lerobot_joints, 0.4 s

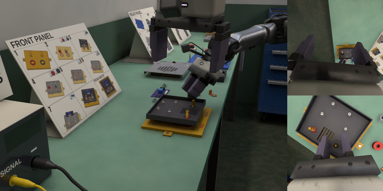R joints 51 74 -62 122 -121 51 27, 496 -323 87, 57 27 -77, 44 -90 0, 29. L joints 105 30 -87 90 104 -97 123, 547 114 294, 1 -5 -100, 87 -49 4, 94. Torso joints 239. Camera 585 619 410, 6 -94 -34, -100 -7 0
{"right_j1.pos": 51.1, "right_j2.pos": 73.5, "right_j3.pos": -62.3, "right_j4.pos": 122.4, "right_j5.pos": -121.1, "right_j6.pos": 50.9, "right_j7.pos": 27.1, "right_grip.pos": 30, "left_j1.pos": 104.5, "left_j2.pos": 29.5, "left_j3.pos": -86.9, "left_j4.pos": 90.5, "left_j5.pos": 103.6, "left_j6.pos": -97.1, "left_j7.pos": 123.1, "left_grip.pos": 100, "t1.pos": 238.8}

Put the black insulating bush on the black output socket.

{"right_j1.pos": 50.4, "right_j2.pos": 73.6, "right_j3.pos": -62.5, "right_j4.pos": 123.1, "right_j5.pos": -122.0, "right_j6.pos": 50.6, "right_j7.pos": 27.8, "right_grip.pos": 22, "left_j1.pos": 104.5, "left_j2.pos": 29.5, "left_j3.pos": -87.0, "left_j4.pos": 90.5, "left_j5.pos": 103.5, "left_j6.pos": -97.1, "left_j7.pos": 123.1, "left_grip.pos": 100, "t1.pos": 238.9}
